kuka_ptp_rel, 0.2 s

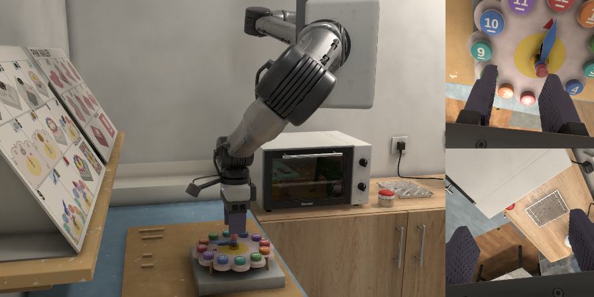R joints 108 31 72 121 72 89 26, 48 -623 488, 0 0 -100, 0 -100 0, 94. L joints -3 84 -47 137 45 -63 86, 216 372 148, 0 0 -100, 42 -91 0, 46. Torso joints 493. Base. Camera -22 1325 542, 26 -94 -21, -96 -27 -1

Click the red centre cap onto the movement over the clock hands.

R: PTP_REL {A1 0.02, A2 0.03, A3 -0.04, A4 -0.07, A5 -0.01, A6 0.02, A7 0.02}
L: PTP_REL {A1 -2.98, A2 8.79, A3 -2.00, A4 -1.32, A5 0.73, A6 11.00, A7 -0.39}
L: GRIP(60.0)
